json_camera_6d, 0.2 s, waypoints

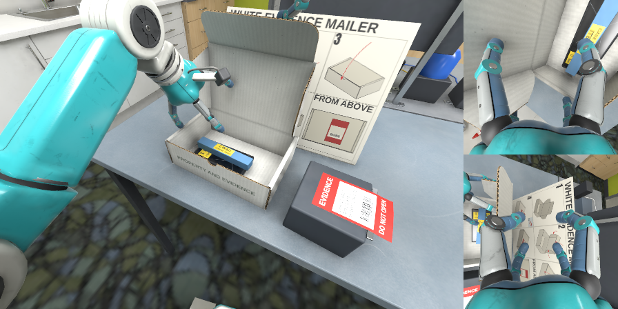R 74 -273 312, -33 4 94, 90 -27 33, 66, tips 0 -40 123, 39 0 123, 0 40 123, -40 0 123. L -63 -112 429, 31 20 93, 53 78 -34, 126, tips 0 73 123, 73 0 123, 0 -73 123, -72 0 123. Base. Head 14 46. Camera 352, 0 -70 -72
{"right": {"position": [0.074, -0.273, 0.312], "rotation": [-0.272, -0.961, -0.054, 0.902, -0.274, 0.333], "gripper": 0.066, "thumb": [0.000, -0.040, 0.123], "index": [0.039, 0.000, 0.123], "middle": [0.000, 0.040, 0.123], "ring": [-0.040, 0.000, 0.123]}, "left": {"position": [-0.063, -0.112, 0.429], "rotation": [0.791, -0.598, -0.132, 0.530, 0.777, -0.340], "gripper": 0.126, "thumb": [0.000, 0.073, 0.123], "index": [0.073, 0.000, 0.123], "middle": [0.000, -0.073, 0.123], "ring": [-0.072, 0.000, 0.123]}, "base": [0.000, 0.000, 0.000], "head": [0.243, 0.801]}

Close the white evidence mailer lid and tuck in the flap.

{"right": {"position": [0.074, -0.273, 0.314], "rotation": [-0.272, -0.961, -0.052, 0.902, -0.273, 0.334], "gripper": 0.066, "thumb": [0.000, -0.041, 0.123], "index": [0.040, 0.000, 0.123], "middle": [0.000, 0.040, 0.123], "ring": [-0.040, 0.000, 0.123]}, "left": {"position": [-0.063, -0.105, 0.437], "rotation": [0.779, -0.611, -0.143, 0.537, 0.767, -0.353], "gripper": 0.126, "thumb": [0.000, 0.073, 0.123], "index": [0.074, 0.000, 0.123], "middle": [0.000, -0.073, 0.123], "ring": [-0.073, 0.000, 0.123]}, "base": [0.000, 0.000, 0.000], "head": [0.242, 0.801]}
